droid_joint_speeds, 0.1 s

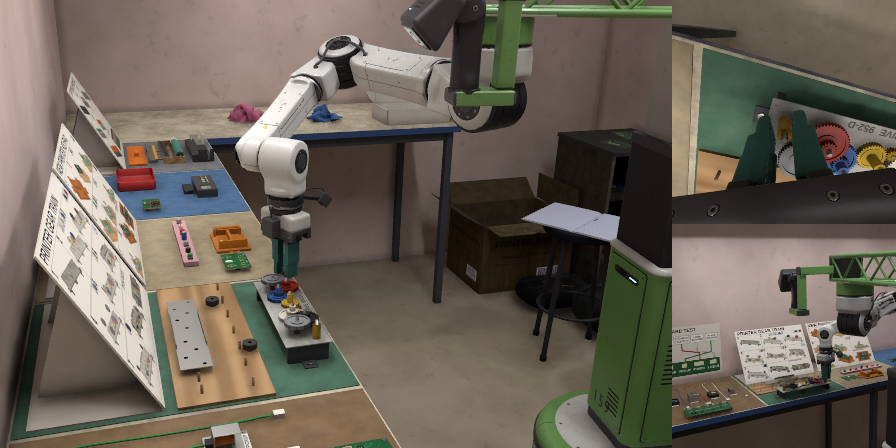R joints 59 97 -115 115 -94 64 -161, 697 -46 65, 0 0 -100, -58 82 0, 20. Torso joints 457. Base. Camera 806 1259 626, -15 -93 -34, -99 15 2

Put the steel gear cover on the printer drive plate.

[0.02, 0.07, 0.07, 0.04, 0.08, 0.03, -0.02, 0.70, 0.001, 0.000, 0.000, 0.00]
